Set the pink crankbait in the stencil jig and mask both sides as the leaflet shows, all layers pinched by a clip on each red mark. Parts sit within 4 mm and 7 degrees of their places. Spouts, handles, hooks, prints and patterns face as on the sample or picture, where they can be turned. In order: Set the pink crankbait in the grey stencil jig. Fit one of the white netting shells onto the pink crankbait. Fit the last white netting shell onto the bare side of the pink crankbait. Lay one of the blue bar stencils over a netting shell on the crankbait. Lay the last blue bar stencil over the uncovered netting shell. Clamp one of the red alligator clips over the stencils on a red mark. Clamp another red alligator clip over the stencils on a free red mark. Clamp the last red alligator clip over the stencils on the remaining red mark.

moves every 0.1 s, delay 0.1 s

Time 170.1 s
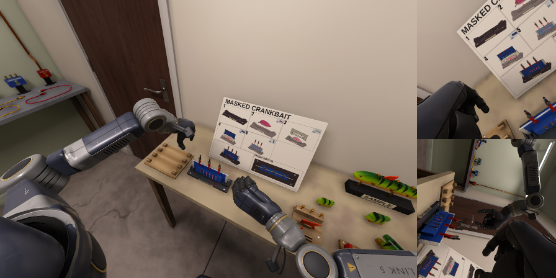C543 R530608320508530595405473517011t515528624i515566625m506543574r490540566l478539560e623568261 L480608365500600507450506414025t515480624i515426626m507456574r490460566l479461560e399580304

done
